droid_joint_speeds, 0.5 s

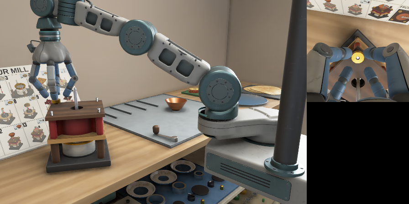R joints -60 26 51 28 -1 101 157, 558 425 202, 0 0 -100, -53 -84 0, 41, tips 0 -29 157, 28 0 157, 0 31 158, -29 0 158. Torso joints 586. Base. Camera -265 817 397, 68 -69 -26, -71 -70 0

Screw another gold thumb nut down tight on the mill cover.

[-0.51, 0.91, -0.53, 0.80, 0.02, -0.28, -0.80, 0.76, 0.000, 0.000, 0.000, 0.000, 0.000, 0.000, 0.000, -0.002, -0.001, 0.000, 0.000, 0.000, 0.000, 0.000, 0.000, 0.000]
